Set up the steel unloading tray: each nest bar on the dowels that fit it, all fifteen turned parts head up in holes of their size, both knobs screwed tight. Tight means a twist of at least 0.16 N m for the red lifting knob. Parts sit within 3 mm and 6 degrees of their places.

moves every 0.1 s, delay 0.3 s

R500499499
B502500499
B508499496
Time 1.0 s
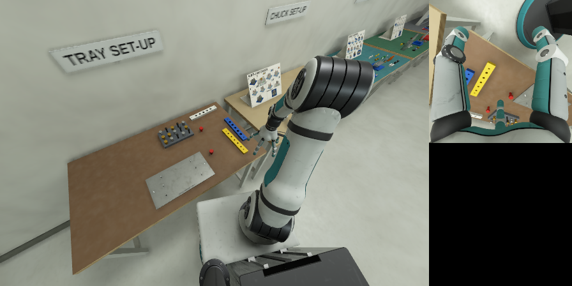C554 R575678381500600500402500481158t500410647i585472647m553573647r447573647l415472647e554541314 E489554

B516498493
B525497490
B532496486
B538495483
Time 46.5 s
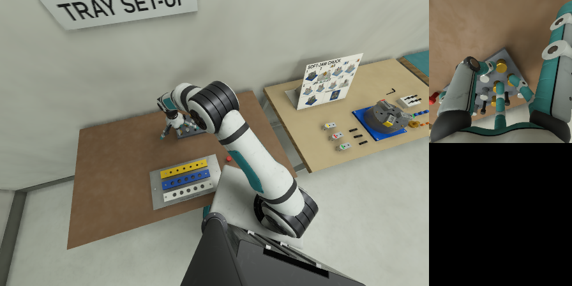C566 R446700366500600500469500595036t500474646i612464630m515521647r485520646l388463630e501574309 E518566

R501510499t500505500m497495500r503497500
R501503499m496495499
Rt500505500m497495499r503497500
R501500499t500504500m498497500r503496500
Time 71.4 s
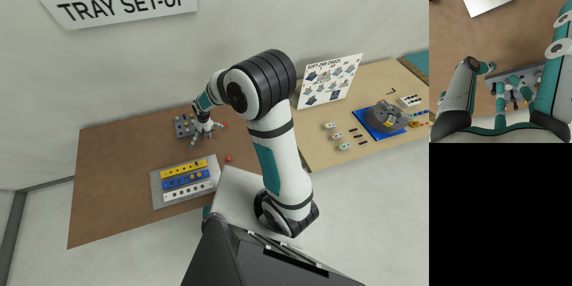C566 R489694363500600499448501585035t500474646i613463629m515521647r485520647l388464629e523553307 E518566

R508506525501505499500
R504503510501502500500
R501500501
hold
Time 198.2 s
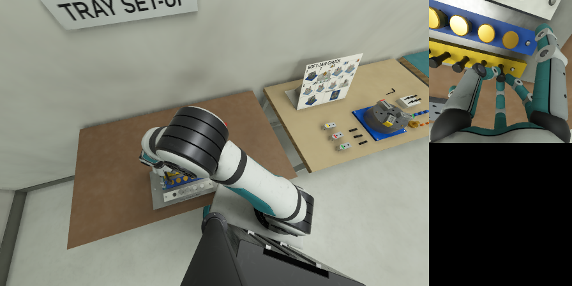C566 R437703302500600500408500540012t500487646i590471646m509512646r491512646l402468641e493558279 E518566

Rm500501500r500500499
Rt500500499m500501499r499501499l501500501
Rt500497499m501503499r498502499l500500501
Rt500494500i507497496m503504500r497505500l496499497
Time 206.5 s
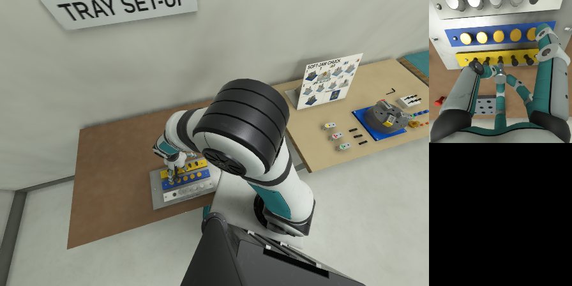C566 R455687303501600501425500566019t500484645i589471645m510514645r489515645l411471645e511543277 E518566

R486515449499494500500
R488521459500494500500
R493526475500496501500
R498522489499498501500
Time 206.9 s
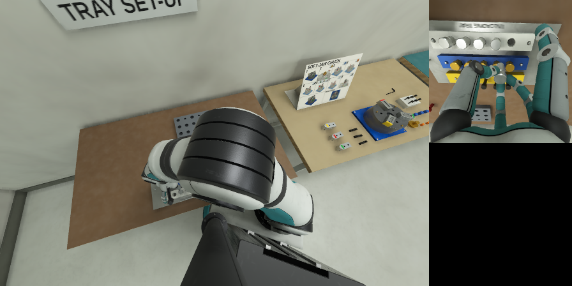C566 R448692277500600500418500558019t500484645i589471645m510514645r489515645l411471645e504545265 E518566

R500510497
hold
hold
hold
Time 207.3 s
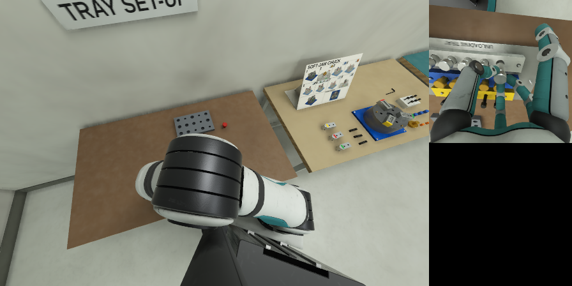C566 R446700270500600500416500554019t500484645i589471645m510514645r489515645l411471645e498550262 E518566

hold
R501499501
R502499502
hold
hold
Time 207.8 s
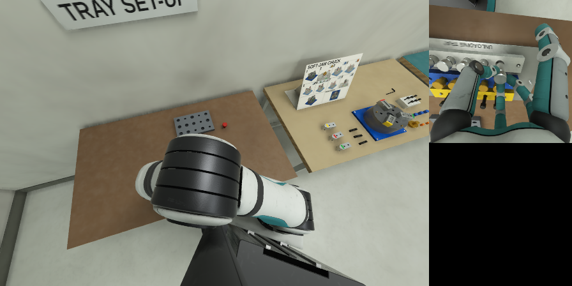C566 R445700270500600500416500554019t500484645i589471645m510514645r489515645l411471645e497550262 E518566

R501499500
hold
R501500500
R502502499
R502503499
R501504499
R501504500
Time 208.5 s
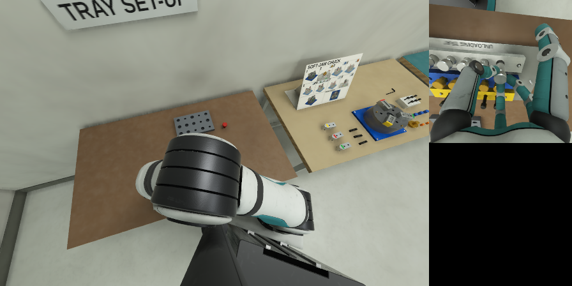C566 R446701271500600500416500554019t500484645i589471645m510514645r489515645l411471645e497550262 E518566

R501504500
R501503500
R501504500
R501504500t500519488m489483488r512483488
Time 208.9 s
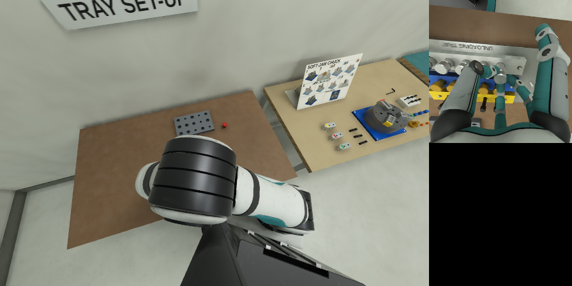C566 R446703270500600500416500554019t500484645i589471645m510514645r489515645l411471645e496551263 E518566

R501504500
R501503500
R502504501
R502504501t500510495m494491495r506491495
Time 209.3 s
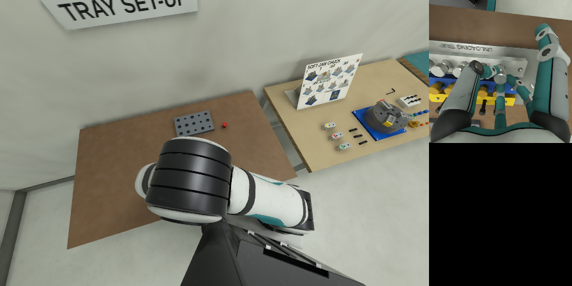C566 R446705270500600500416500554019t500484645i589471645m510514645r489515645l411471645e494553263 E518566

R501502500t500501500m499500500r500499500
Rt500500499m500501500r500501500
R501500500t500500499
R501501500t500500499m501500499r500500499
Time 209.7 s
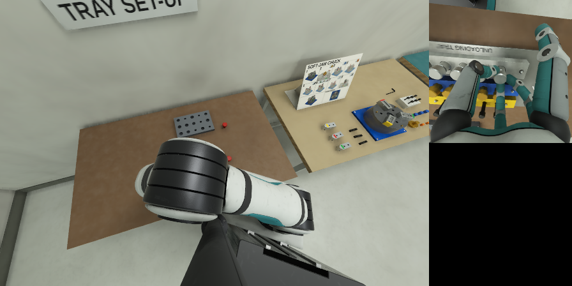C566 R446707270500600500416500554019t500483645i589471645m510514645r489515645l411471645e493554263 E518566

Rt500499499m501501499r500501499
Rt500496500m502503500r498503500
Rr498503500
Ri503499499m502502500l497499499
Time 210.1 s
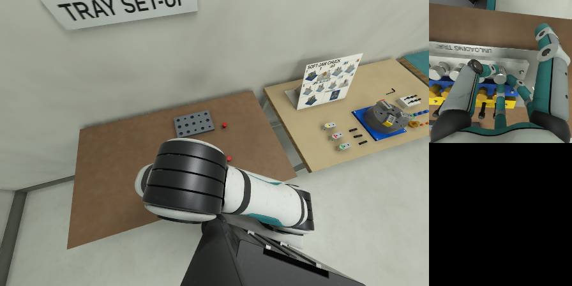C566 R446707270500600500416500554023t500481645i589471645m511516646r488517646l411471645e493554263 E518566

R501494500t500498501i512496493m502502501r499501501l487496492
R501484500t500498501i513496492m502502501r499501501l484494490
R502478501t500497501i513496492l484495489
R502476501i512496491l488496491
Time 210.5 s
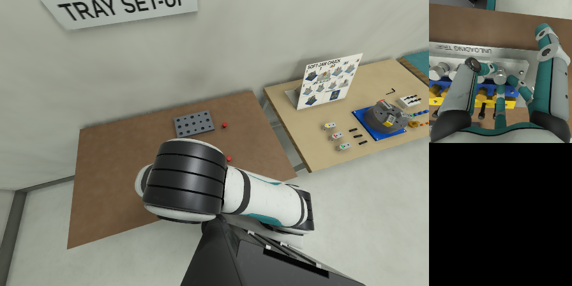C566 R446707270500600500416500554030t500478645i590471645m513518646r486519645l410471645e493554263 E518566

R501481500i509497492l493498494
Ri504498496l496498496
R501498500l498499498
Rl496499496
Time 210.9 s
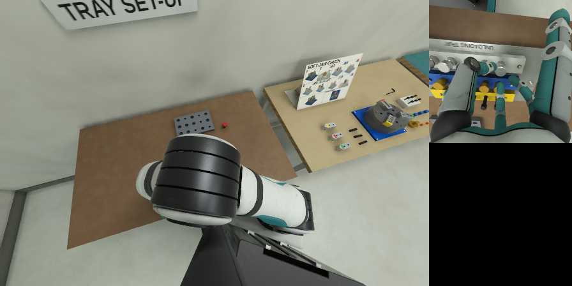C566 R446699270500600500416500554034t500475646i607465635m514520646r486520646l392465634e498549262 E518566

hold
Rt500497502i502500498m502503502r497503502l499500499
Rt500481505i496501502m511516505r488516505l505502504
Rt500463505i488504508m525534505r475534505l515505510
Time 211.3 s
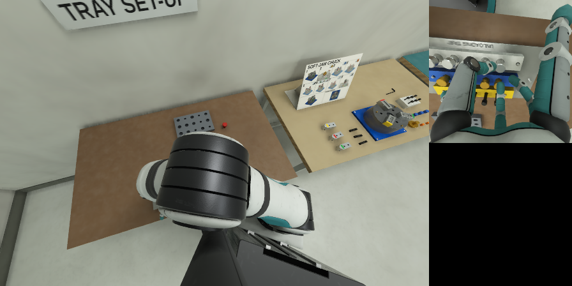C566 R446697270500600500416500554034t500474646i608465634m515520646r486520646l389464631e500548262 E518566

Rt500447500i484505510m532544500r469543500l520506513
Rt500456496i487505507m527537495r473537495l517505509
Rt500474495i493503502m516522494l508502503
Rt500489496
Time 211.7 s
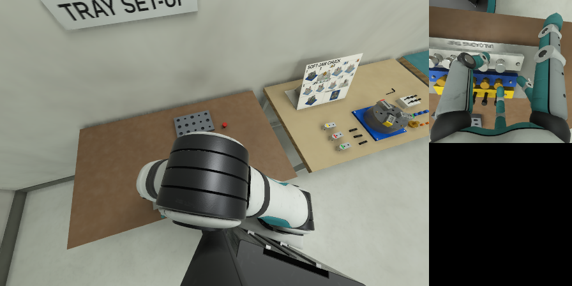C566 R446697270500600500416500554090t500446652i597468642m531543653r469543653l401468641e500548262 E518566

Ri500500498l500500498
hold
hold
R501493500
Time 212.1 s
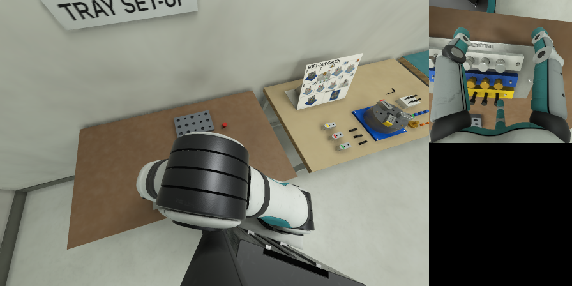C566 R446697270500600500416500554158t500410647i585473647m552572647r448572647l415472647e500548262 E518566

R501489500l499500500
R501491500
hold
hold
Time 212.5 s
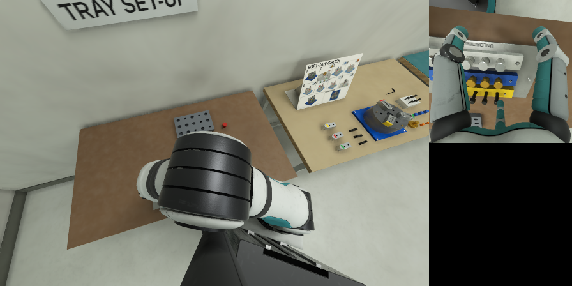C566 R446695270500600500416500554158t500409646i586472646m552572647r447572647l415472647e501546262 E518566

R501500501
B499500500
B491498500
B476494500
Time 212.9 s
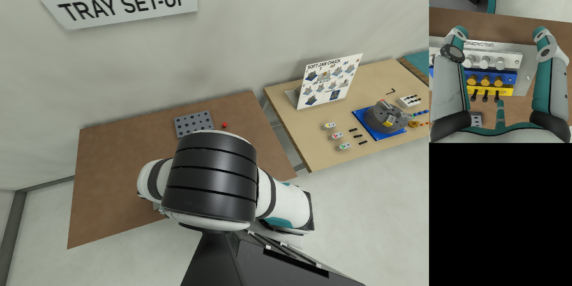C566 R446694270500600500416500554158t500409646i586472646m552572647r447572647l414472647e502546262 E518566

B463491500
B457489500
B460490500
B472493500
